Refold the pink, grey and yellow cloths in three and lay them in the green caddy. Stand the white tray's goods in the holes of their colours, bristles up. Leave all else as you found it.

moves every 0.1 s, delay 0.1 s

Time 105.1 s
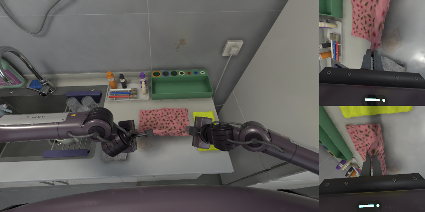C556 R529653319468581549487547413003e620583249 L473653317509586551510550414004e390573283

R501518480496499499500 L500517480496501499500
R501518479496499499500 L500517479496501499500
R502518479496499499500 L501518479496500500500
R502518479496498498500 L501518480496500500500
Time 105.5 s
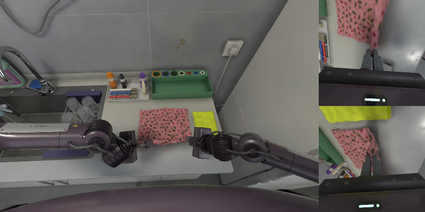C556 R530661311468585543489542410003e621583247 L473661308510589545510544411004e390576281

R501518480496498498500 L501518480496501500500
R501517480496499499500 L500517480496501500500
R501517479497499499500 L500517479496501500500
R501516481497499499500 L500516481496500499500
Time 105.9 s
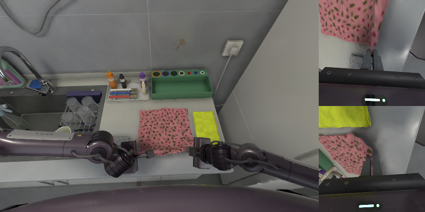C556 R530669302469587537492537407003e620584244 L474670299511591539509539408004e391579280

R501514483497499499500 L500514484496500499500
R501511487497499499500 L500511486
R500508490 L500508489498501500500
R500504494 L499504494
